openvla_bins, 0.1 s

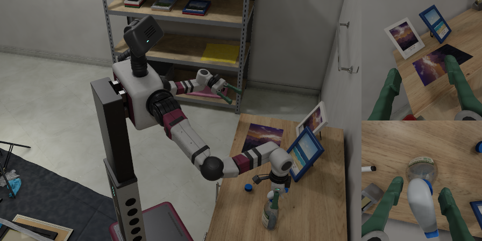R 370 303 1504, 4 76 64, 23 -64 74, 64. L 283 -127 2016, 77 54 -33, -63 58 -52, 78. Camera 2242, -3 -76 -65

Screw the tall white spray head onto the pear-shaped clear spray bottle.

128 123 123 128 128 128 163 128 128 128 128 128 128 199
